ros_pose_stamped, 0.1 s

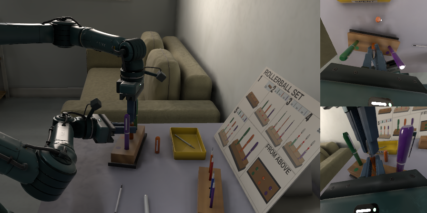R 526 98 81, 96 18 -19, 19 -98 1, 13. L 528 97 123, 0 1 -100, -43 -90 0, 11. Base. Camera 353 -808 548, 26 88 -39, 96 -26 5
right_pose: {position: {x: 0.5261, y: 0.0975, z: 0.0808}, orientation: {x: -0.768, y: -0.078, z: -0.634, w: 0.054}}
right_gripper: {position: 0.0128}
left_pose: {position: {x: 0.5283, y: 0.0975, z: 0.1225}, orientation: {x: -0.975, y: 0.220, z: 0.000, w: 0.003}}
left_gripper: {position: 0.0109}
base: {forward: 0.0000, left: 0.0000, turn_left: 0.000}

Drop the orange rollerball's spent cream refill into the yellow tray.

right_pose: {position: {x: 0.5261, y: 0.0975, z: 0.0806}, orientation: {x: -0.768, y: -0.079, z: -0.633, w: 0.052}}
right_gripper: {position: 0.0000}
left_pose: {position: {x: 0.5283, y: 0.0975, z: 0.1225}, orientation: {x: -0.986, y: 0.169, z: 0.000, w: 0.003}}
left_gripper: {position: 0.0000}
base: {forward: -0.0001, left: 0.0000, turn_left: 0.000}
